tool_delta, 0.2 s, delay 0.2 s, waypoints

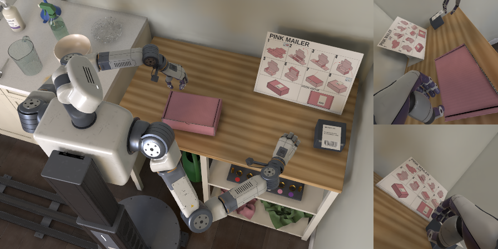R 320 1491 816, 39 71 59, 32 -70 63, 26, tips 15 26 124, 21 67 126, 4 68 126, -12 68 122, -28 70 109. L -146 1439 1094, -8 100 1, -100 -8 -1, 25, tips 15 -27 124, 21 -67 125, 4 -67 126, -13 -68 121, -28 -70 109. Base. Camera 2399, -6 85 52, 100 7 0

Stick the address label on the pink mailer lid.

R420499527479485514500t500500500i500500500m500500500r500500500l500500500 L493501498499500505499t500500499i500500500m500500500r500500500l500500500 B500500500
